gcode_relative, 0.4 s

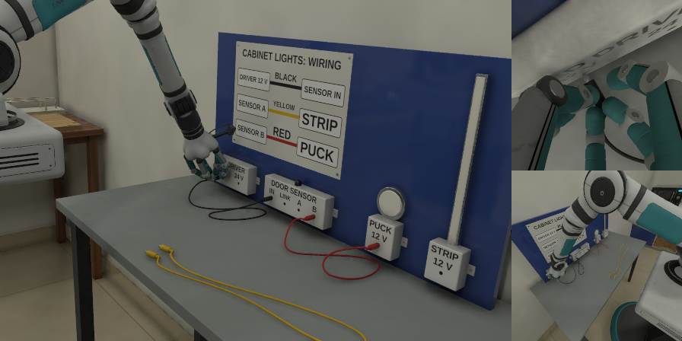R 711 244 861, 48 5 -87, -87 -10 -49, 8, tips 0 -10 144, 27 -9 147, 9 9 145, -9 9 146, -27 -9 147. Base. Camera -113 -912 1301, 62 73 -29, 77 -64 5

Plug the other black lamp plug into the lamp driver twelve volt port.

G91 G1 X-10.4 Y1.3 Z-1.4 A-0.5 B3.8 C-0.1 S3.0
M100 (middle) 0.0 1.2 0.3
M100 (ring) -0.1 2.3 0.9
